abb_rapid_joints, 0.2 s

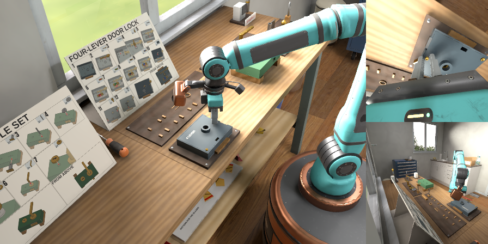R joints -52 -8 113 0 74 4, 374 400 908, 0 0 -100, -74 67 0, 16. Camera -285 1117 1737, 57 -50 -65, -69 -72 -5
MoveAbsJ [-51.9,-7.7,113.1,0.2,74.4,3.8], vmax, fine, tool0;
g_MoveTo 16.0;

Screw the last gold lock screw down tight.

MoveAbsJ [-51.8,-7.5,113.0,0.2,74.6,-30.7], vmax, fine, tool0;
